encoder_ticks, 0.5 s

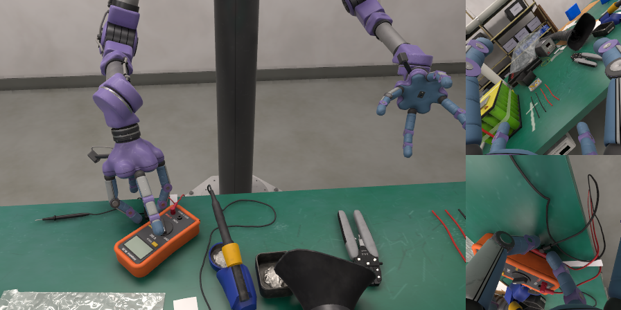R joints 9 21 90 52 -91 -73, 632 -387 20, 39 7 -92, -17 98 0, 22, tips 0 -21 179, 146 0 157, 0 20 179, -146 0 158. L joints -14 31 98 132 -27 7, 626 316 156, 89 -46 -7, -45 -88 13, 195, tips 0 110 179, 110 0 179, 0 -110 179, -110 0 179. Camera 1329 -363 723, -76 20 -62, 25 97 0
2156,2290,3072,2642,1013,1215,22,0,-21,179,146,0,157,0,20,179,-146,0,158,1894,2401,3165,3551,1742,2128,195,0,110,179,110,0,179,0,-110,179,-110,0,179

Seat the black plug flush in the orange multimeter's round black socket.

2155,2290,3072,2641,1014,1215,9,0,-13,179,146,0,157,0,14,179,-146,0,158,1894,2401,3165,3552,1742,2128,195,0,110,179,110,0,179,0,-110,179,-110,0,179
